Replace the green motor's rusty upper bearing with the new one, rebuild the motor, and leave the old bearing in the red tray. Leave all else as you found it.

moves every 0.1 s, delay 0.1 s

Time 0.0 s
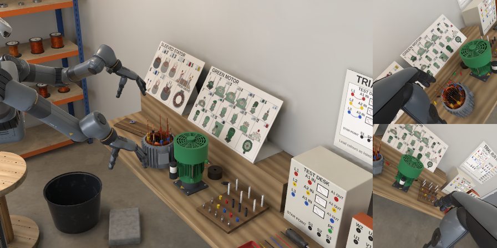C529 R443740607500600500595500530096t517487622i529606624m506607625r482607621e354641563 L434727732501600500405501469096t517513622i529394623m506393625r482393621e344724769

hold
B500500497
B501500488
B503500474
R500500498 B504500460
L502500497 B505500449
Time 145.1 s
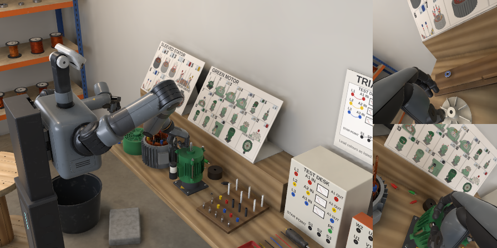C529 R489779696499600500599501517005t517531608i525561609m506544575r487540566e479676620 L400795807500600500479500402037t517480623i526427625m506427625r487460567e316763739

R498499500499551499500e492508540
R498499500499549499500t500501500
R498500500500534499500
R499500501500515500500
R500500500
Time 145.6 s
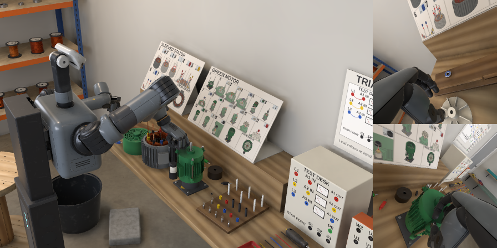C529 R488779696500600500587500450004t517532608i525561609m506544575r487540566e476680634 L400795807500600500479500402037t517480623i526427625m506427625r487460567e316763739

hold
Rt500501500i500498500
R501500501500499500500t500505500i499495500
R501500501500498500500
Rt500499500i499495500
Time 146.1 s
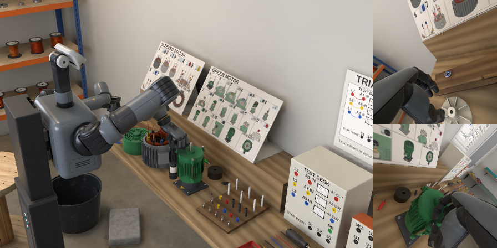C529 R488779696500600500587500452000t517534608i525557609m506544575r487540566e476680634 L400795807500600500479500402037t517480623i526427625m506427625r487460567e316763739

R501500499500499500500i500495499
R501501499500498500500i500495499
Rt501505498i500498498m500500499
R500500500500498500500t501507497m500500498r500500498
R499500500500497500500t501508498i500498499m500500497r500500497
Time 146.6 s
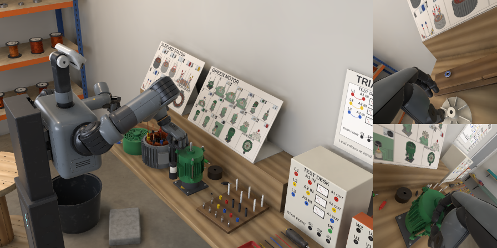C529 R488779696500600500589500454000t517533607i525554608m506544574r487540566e477680634 L400795807500600500479500402037t517480623i526427625m506427625r487460567e316763739

R501500500500482500500t501506499i500497499m500500497e500493491
R503501501500463500500i500496498m500500497r500500497
R503501501501452500500t501505498i499495497m500500497
R502501501501450501500t502506497m500500497r500501498e509495460
R502501501500449501500t502507497i500494497r500501498
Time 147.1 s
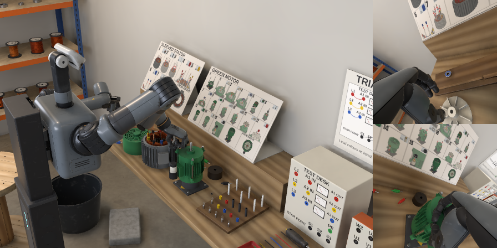C529 R489778696500600500599500516000t516534608i525554609m506544569r487541562e479676621 L400795807500600500479500402037t517480623i526427625m506427625r487460567e316763739

R501501501500449501500t502508497m500500498r500501498e514513450
R501501501500449501500t502509496i500494496e515523449
R501501501501449500500i499493496m500500498r500500498e507514460
R501501501501449500500
R501501501500450501500t502510496i499492495e491483500
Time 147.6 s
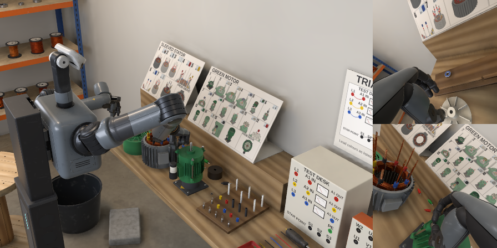C529 R489778697500600500553500585000t516534608i525554609m506544567r487542559e483681602 L400795807500600500479500402037t517480623i526427625m506427625r487460567e316763739

R501501501501459501500
R501501501501471500500t502511495i499490494m500501498r500501499
R502500501501478500500
R502500502501479500500e497496515
R501500501500479500500t503511495m500500499r500501498e505508505
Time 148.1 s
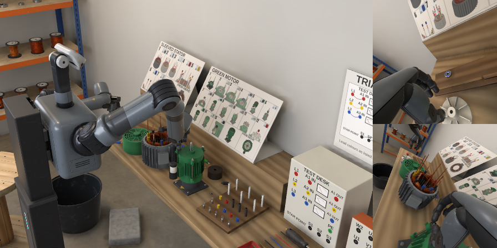C529 R488778698500600501490499600000t516533608i524553609m506545564r487542558e478672609 L400795807500600500479500402037t517480623i526427625m506427625r487460567e316763739

R501501501499470500500e509515506
R500501501500458500500e513524510
R499501501500450500500e517534511
R499501501500449501500e518541514
R499501501500449501500e515542520
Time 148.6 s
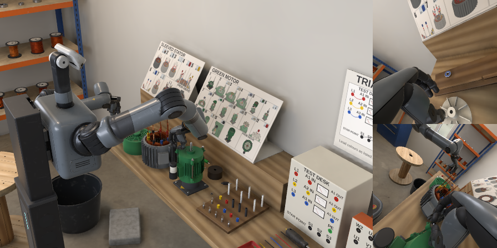C529 R488778697500600500431500572000t516534608i525554609m506545564r486543556e483681612 L400795807500600500479500402037t517480623i526427625m506427625r487460567e316763739

R500501500500450500500
R500501500500449500500
R499501500500449500500
R499501500500449500500
R500501500500450500500
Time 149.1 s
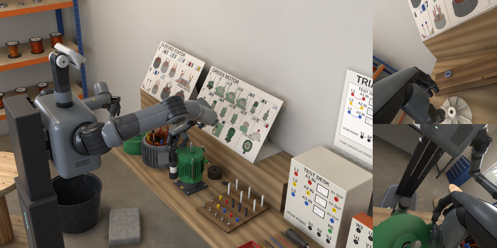C529 R487778697500600500402500479000t516534608i525554609m506545564r486543556e484697632 L400795807500600500479500402037t517480623i526427625m506427625r487460567e316762739

R500500500500465500500
R500500501500486500500
hold
hold
R500501501500501500500t502510495i499491494
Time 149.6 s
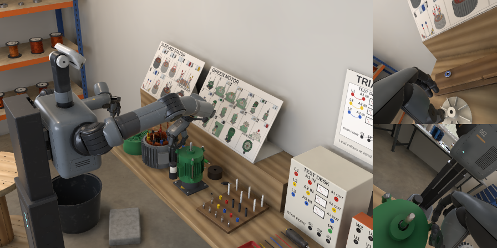C529 R487778696500600500414500449000t516534608i525554609m506545564r486543556e482698638 L400795807500600500479500402037t517480623i526427625m506427625r487460567e316762739

Rt501504498i500496498
R500501501500502500500t500499500i500501500
hold
R500500501500502500500t500497500i500502500
R500500501500505500500t500497500i500503500
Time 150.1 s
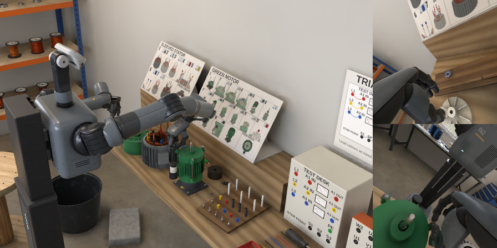C529 R487778697500600500412500452000t516533608i525555609m506545564r486543556e482698637 L400795807500600500479500402037t517480623i526427625m506427625r487460567e316762739

R500500501500522500500t500496500i500505500
R501500500500540500500t500498500m500500501r500499501e510494473
R502500499500549500500t501500500i500504500m500499505r500499505
R502500500500551500500i500502500m500498507r500497506
R501499501500551500500m500499507r500498507
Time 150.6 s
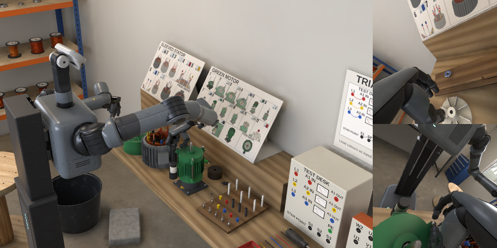C529 R488779697500600499402500518005t517531608i525561609m506544568r487542560e487695623 L400795807500600500479500402037t517480623i526427625m506427625r487460567e316763739

R501499501500551500500m500500506r500499505e503485458
R501499500501551500500r500500504
R502500500501551500500m500501503
R502500499500551500500
R501500499500551499500m500500501r500500501
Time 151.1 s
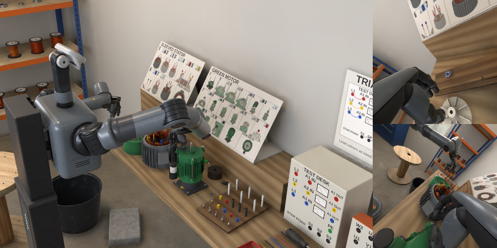C529 R488779698500600499448500586005t517531608i525561609m506544574r487540566e487688607 L400795807500600500479500402037t517480623i526427625m506427625r487460567e316763739

R501499499500551499500
R500498501501548500500
R500496504503533500500e485475511
R501499500501517499500e495492501
R502503495498509499500t501503499e500500496
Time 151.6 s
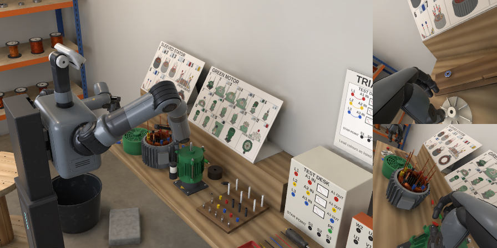C529 R489778698499600502525498597007t517529609i525561609m506544575r487540567e479673606 L400795807500600500479500402037t517480623i526427625m506427625r487460567e316763739

R501504496498508499500t501503499e501501498
R500501499499508499500e502503498
R499499500500508500500
R500500500500508500500
R500500500500507499500e502503499
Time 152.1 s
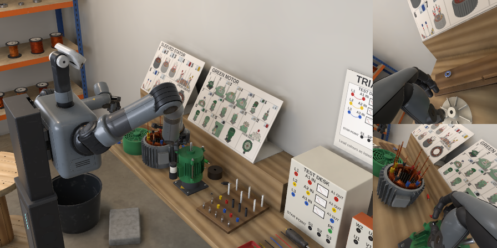C529 R489779697500600500539500592004t517532608i525561609m506544575r487540567e479674605 L400795807500600500479500402037t517480623i526427625m506427625r487460567e316762739

R500500500500507499500
R500500500500508500500t500499500e502504498
R499500500500508500500
R500500500500508500500e503505498
R500500500500516500500e507511498
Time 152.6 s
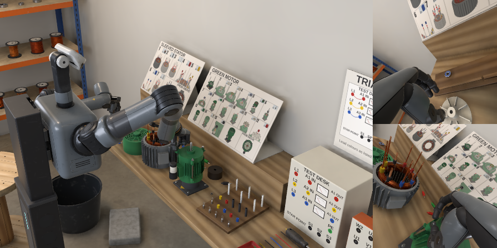C529 R489778697500600500552500585005t517531608i525561609m506544575r487540567e481676604 L400795807500600500479500402037t517480623i526427625m506427625r487460567e316763739

R500501499500533500500t500501500e511519503
R500501498499546500500
R500500498499550500500
R498499500499551499500
R498500500499551499500e493502545
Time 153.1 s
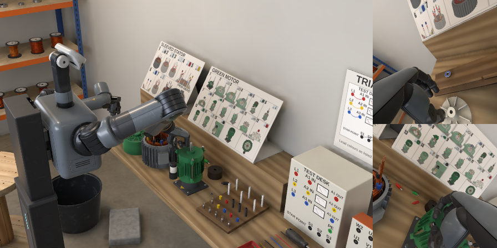C529 R489779696499600500597501524004t517532608i525561609m506544575r487540567e483681615 L400795807500600500479500402037t517480623i526427625m506427625r487460567e316762739

R499500499499551499500
R499499499499551499500
R498500499499542499500e493507531
R499500500499522499500
hold
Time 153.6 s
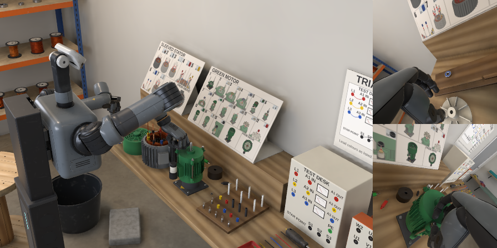C529 R488779696500600500587500451004t517532608i525561609m506544575r487540567e480684632 L400795807500600500479500402037t517480623i526427625m506427625r487460567e316762739

hold
hold
hold
hold
R501500501
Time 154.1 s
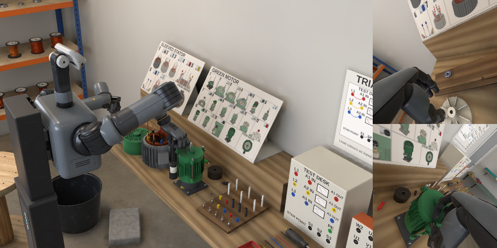C529 R488779696500600500587500451004t517532608i525561609m506544575r487540567e480684632 L400795807500600500479500402037t517480623i526427625m506427625r487460567e316762739

hold
hold
Rt500499500i500497500
R500500500500499500500i499495500
R500500500500498500500i499495500
R500500500501498500500i499495500
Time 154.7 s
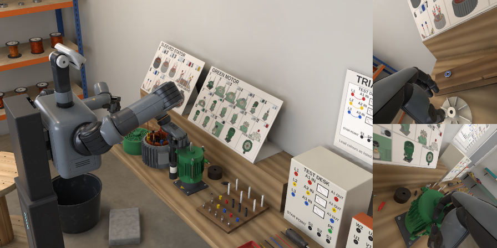C529 R489779696500600499587500452003t517531608i525558609m506544575r487540567e480684632 L400795807500600500479500402037t517480623i526427625m506427625r487460567e316762739

R500500500501498500500i499495500
Ri499494500
R500500500500498500500t501504499i500498498m500500499
R500500500500495500500t501507497i500496496m500500497r500500497
R500501500500478500500t501510496i499494494
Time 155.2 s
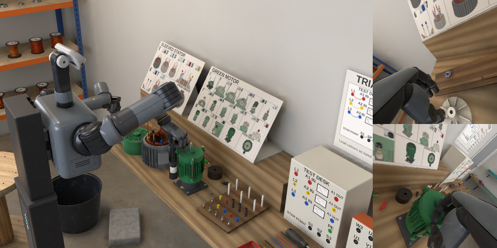C529 R489779696500600500589500455000t517532608i524553609m506544575r487540567e480684631 L400795807500600500479500402037t517480623i526427625m506427625r487460567e316762739

R501500500500460500500t501505498i500496497m500500497r500500497
R502500500500451501500m500500497r500500497e506492464
R502500501500450501500t501506498i499494496m500500497r500500497
R502500501500450500500t501507497m500500497r500500497e506499457
R502501501501449500500t501508497i499493496m500500497r500500497e505501457
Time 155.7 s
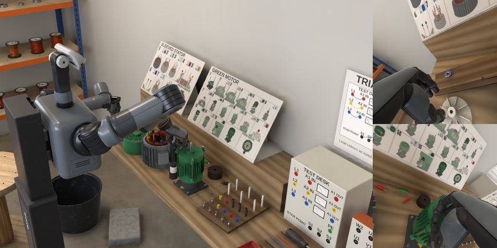C529 R489779697500600499596500529000t517533607i525553608m506544570r487540561e483681613 L400795807500600500479500402037t517480623i526427625m506427625r487460567e316763739

R501501501501449501500t501510496i499492495m500500497
R501500501500448501500t502511496i499491495m500500497r500501497e503509463
R501501501500449501500m500500497e497498480
R501501501501452501500i499491494
R502501500501465500500m500501498r500501499
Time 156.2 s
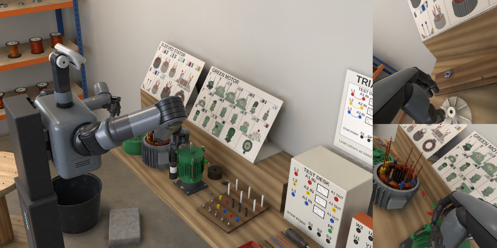C529 R488778697500600499533501595000t517533607i525553609m506544565r487541557e482679601 L400795807500600500479500402037t517480623i526427625m506427625r487460567e316763739

R503501500501479500500
R503501500500485500500
R504500502500487500500
R503500502500487500500e498497511
R503500501500487500500
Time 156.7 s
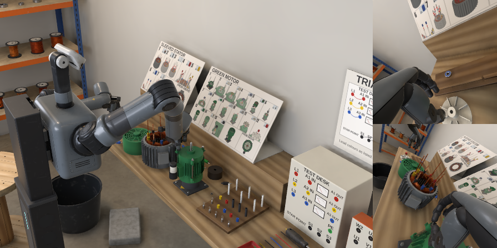C529 R488778698500600500495500600000t517533608i524553609m506545564r487542557e478671609 L400795807500600500479500402037t517480623i526427625m506427625r487460567e316763739

R502502499499487500500e505507502
R502502500500480500500
R501501501500465500500e509516510
R500501501500454501500e515528512
R500501501500450501500e518537513
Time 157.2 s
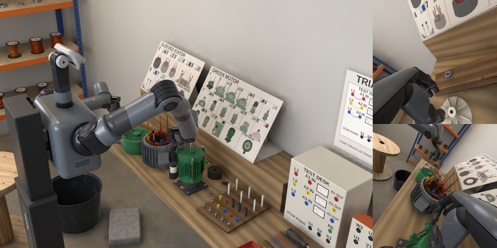C529 R488778698501600500460500591000t517533608i524553609m506545564r487542557e480675612 L400795807500600500479500402037t517480623i526427625m506427625r487460567e316763739

R500501501500449501500e517543516
R501501500500449500500e512541523
R501501500500450500500
R501501500500450500500
R501501500500449500500
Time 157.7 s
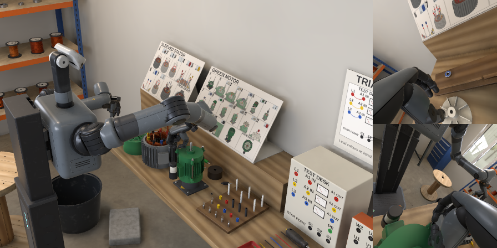C529 R487778697500600500401500513000t517534608i525554609m506545564r487542557e486695626 L400795807500600500479500402037t517480623i526427625m506427625r487460567e316763739

R501501500500449500500
R501501501500458500500
R501501501500478500500
Rt501510494i499491495r500501500
hold
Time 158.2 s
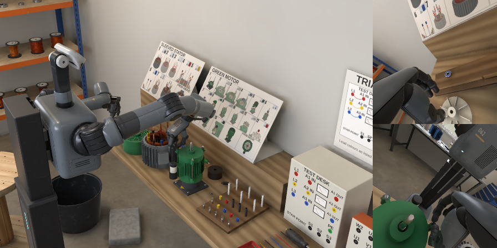C529 R487778696500600500413500450000t517534608i525554609m506545564r487542557e482698638 L400795807500600500479500402037t517480623i526427625m506427625r487460567e316763739

hold
Rt501506497i499495497
R501501502500501500500t501500500i500499500r500499500
R501501502500502500500t500499500i500501500
R501501502501502500500t500498500i500502500e499498501
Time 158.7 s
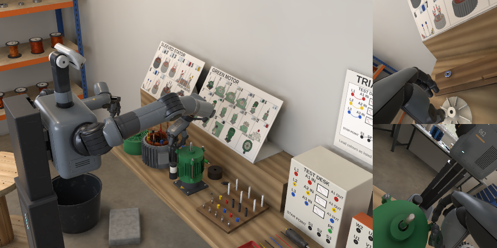C529 R487778696500600499413500450000t517534607i525555609m506545564r486542557e482698638 L400795807500600500479500402037t517480623i526427625m506427625r487460567e316763739

R500501501501502500500t500497500i500502499
R500500501500505500500t500496500i500503499
R500500501500522500500i500503500
R501500501500540500500t500499500i500504500m500499504r500499503
R501500500500549500500t500501500m500499507r500499505
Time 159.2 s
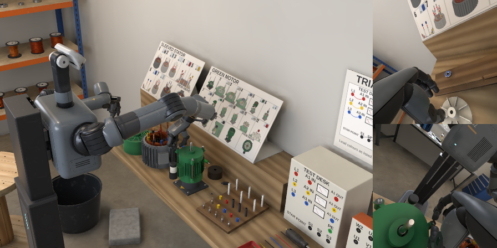C529 R487778697501600500402500480005t517530607i525559609m506545564r487542557e484697632 L400795807500600500479500402037t517480623i526427625m506427625r487460567e316763739

R502500500500551500500i500502500m500498507r500499505e509487460
R501499501500552500500m500500506r500499506
R501499502501552500500t500501500m500500505r500499505
R501500501501551500500
R502499499501551500500r500500502
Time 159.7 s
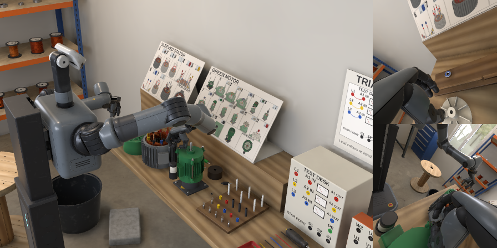C529 R488779698500600499426501568004t517531607i525561609m506543574r487540566e487690611 L400795807500600500479500402037t517480623i526427625m506427625r487460567e316763739

R502499499500551500500
R501500499500552500500
R501500500500551499500
R501498501501548499500
R501497502502534499500e485475511
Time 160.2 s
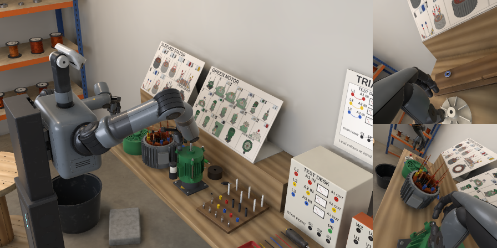C529 R489778698499600500510500599004t517531607i525561609m506543574r487540566e480674606 L400795807500600500479500402037t517480623i526427625m506427625r487460567e316763739

R501500499500519499500e494491502
R501503496498511499500t501503499
R501502497499510499500
R500500499500510500500e501502498
R499500500500510500500
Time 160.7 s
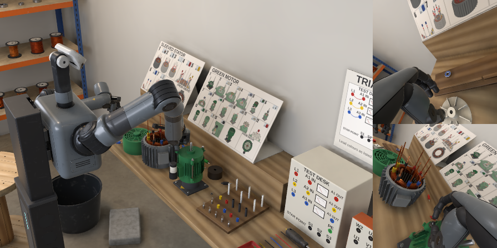C529 R489778697500600500536500593004t517532607i525561609m506543574r487540566e478672607 L400795807500600500479500402037t517480623i526427625m506427625r487460567e316763739

R499500500500510500500e503504499
R499500500500510500500
R500500500500510499500e503505499
R500500500500511499500e504507498
R500500500500524500500t501500500e509515499
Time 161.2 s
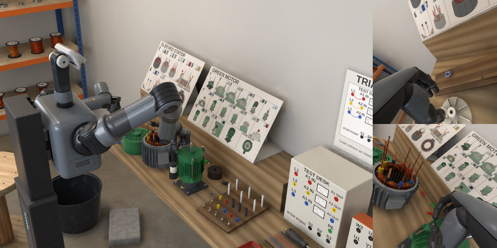C529 R489778697500600500552500585004t517532607i525561609m506543574r487540566e479673606 L400795807500600500479500402037t517480623i526427625m506427625r487460567e316762739

R500501500500541500500e514524506
R500501498499549500500
R499501499499551500500
R499500500499551499500
R498500500499551499500
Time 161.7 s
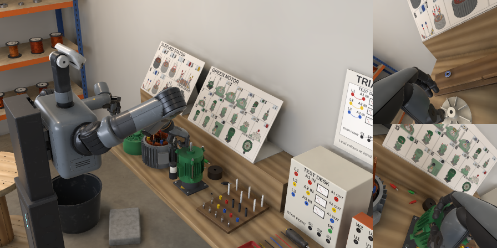C529 R489779696499600500599501515005t517531608i525561609m506543574r487540566e483681618 L400795807500600500479500402037t517480623i526427625m506427625r487460567e316762739

R498500499499551499500t501502500e492506541
R499500499499549499500
R499499500499532499500
R499500501500513499500t500501500
R500500500
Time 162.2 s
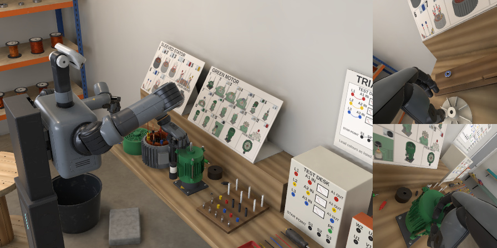C529 R488778696500600500587500451003t518532608i525561609m506543574r487540566e480685632 L400795807500600500479500402037t517480623i526427625m506427625r487460567e316762739

R500500499500500500500
Ri500498500
Rt499500500i499496500
R501500501500499500500i499495500
R501500500500498500500i500495500
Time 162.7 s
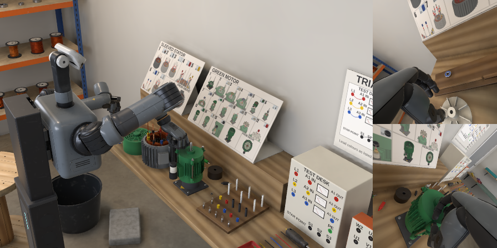C529 R488778696500600500587500451002t517532608i525558609m506543574r487540566e480685632 L400795807500600500479500402037t517480623i526427625m506427625r487460567e316762739

R501500499500498500500i499495500
Ri499495500
R500500500500499500500t500501500i500500499
R500500500500498500500t501505498i500498498m500500499r500500499
R500501500500496500500m500500498r500500498
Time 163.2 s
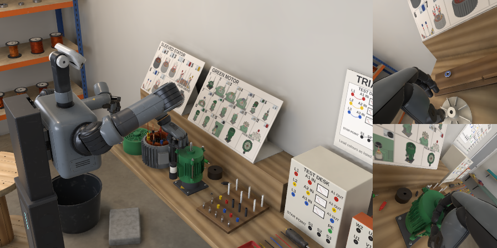C529 R489778696500600500589500454000t517532608i525554608m506543574r487540566e480684631 L400795807500600500479500402037t517480623i526427625m506427625r487460567e316762739

R501501500500480500500t501505498i500497499m500500497r500500497e501494489
R502501501500461500500t501505498i500496498m500500497r500500497
R502500501500452501500t501506498i500495498m500500497
R502501501501449501500m500500497r500501498e507495458
R502501501501449501500t501507498i499494497r500501498
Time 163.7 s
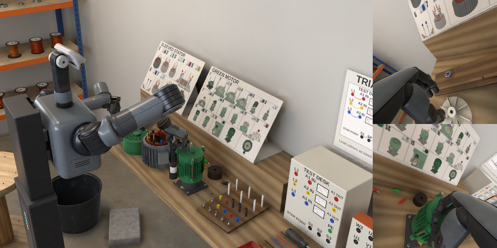C529 R489778697500600500598500519000t517533607i524553609m506544570r487541563e483681618 L400795807500600500479500402037t517480623i526427625m506427625r487460567e316763739

R502501501500449500500e505501457
R501501501500449500500t502509497i500494496m500501498r500501498
R501501501501449501500e503509462
R502501501501449501500t502510496i499492495m500500498r500501498
R501501501500450501500m500500498r500500498
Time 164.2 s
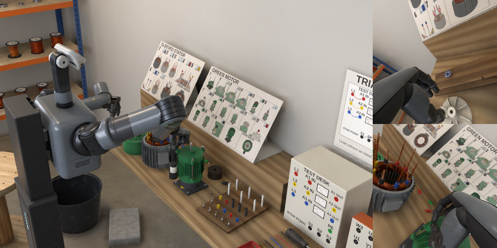C529 R488778697500600500543500590000t517533608i525554609m506544567r487542560e484683599 L400795807500600500479500402037t517480623i526427625m506427625r487460567e316763739

R502501501500464500500
R502501501501479500500t502511495i499490493m500501498r500500498
R503501500501487500500
R503501500500489500500
R504499502500490500500e493488517
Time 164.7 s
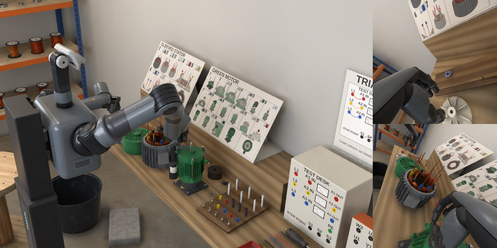C529 R488778697500600500501500600000t517533607i525554609m506545565r487542557e478672607 L400795807500600500479500402037t517480623i526427625m506427625r487460567e316763739

R503499502500490500500e499499508
R502501500500489500500
R502502500500489500500e503504503
R502501500500488500500
R502501501500476501500e505509509
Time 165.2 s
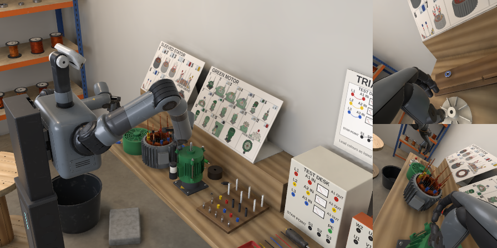C529 R488778698500600500480500598000t517533608i524553609m506545565r487542557e479672610 L400795807500600500479500402037t517480623i526427625m506427625r487460567e316762739

R501501502500460501500e511521511
R500501501500451500500e517533512
R500501501500449500500e518540513
R500501501500449500500e516543518
R500501500500449500500
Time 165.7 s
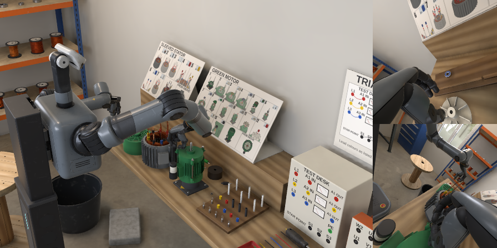C529 R487778697500600500419500558000t517533608i525553609m506545565r487542557e484684615 L400795807500600500479500402037t517480623i526427625m506427625r487460567e316763739

R501501500500450500500
R501501500500449500500
R501501500500449500500
R501501500500451500500
R501500501500466500500
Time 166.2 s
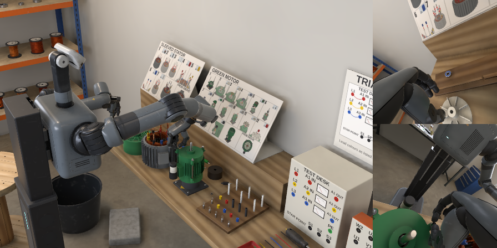C529 R487778696500600500408500461000t517534608i525554609m506545565r487542557e483697636 L400795807500600500479500402037t517480623i526427625m506427625r487460567e316762739

R501500501500486500500
R501501501500497500500
hold
Rt501509496i499491495m500500499r500501499
Rt501504498i500496498
R501501502500501500500t500499500i500501500m500500501r500499500
